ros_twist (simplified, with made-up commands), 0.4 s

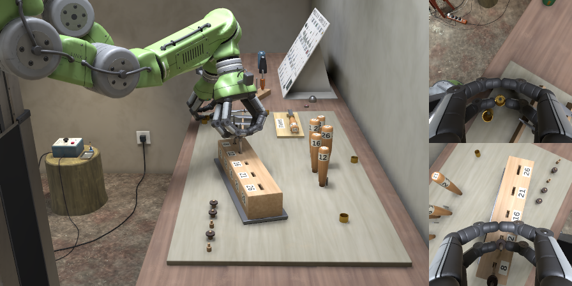R 461 68 115, 20 -35 -91, -86 -50 0, 0, tips 18 -8 130, 18 5 130, -18 14 131, -18 -14 130. L 330 500 21, -21 35 -91, 86 51 0, 0, tips 18 7 131, 18 -6 132, -18 -15 131, -18 15 131. Base. Camera 472 -993 535, -7 92 -38, 100 6 -3

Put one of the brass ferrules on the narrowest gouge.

right_twist: {linear: {x: 0.000, y: 0.000, z: 0.000}, angular: {x: 0.00, y: 0.00, z: 0.00}}
right_gripper: {position: 0.000}
right_thumb: {thumb_x: 0.000, thumb_y: 0.000, thumb_z: 0.000}
right_index: {index_x: 0.000, index_y: 0.000, index_z: 0.000}
right_middle: {middle_x: 0.000, middle_y: 0.000, middle_z: 0.000}
right_ring: {ring_x: 0.000, ring_y: 0.000, ring_z: 0.000}
left_twist: {linear: {x: -0.001, y: 0.000, z: 0.021}, angular: {x: 0.00, y: 0.00, z: 0.00}}
left_gripper: {position: 0.000}
left_thumb: {thumb_x: 0.000, thumb_y: -0.004, thumb_z: -0.002}
left_index: {index_x: 0.000, index_y: 0.005, index_z: -0.002}
left_middle: {middle_x: 0.000, middle_y: 0.007, middle_z: -0.003}
left_ring: {ring_x: 0.000, ring_y: -0.010, ring_z: -0.003}
cmd_vel: {linear: {x: 0.000, y: 0.000}, angular: {z: 0.000}}
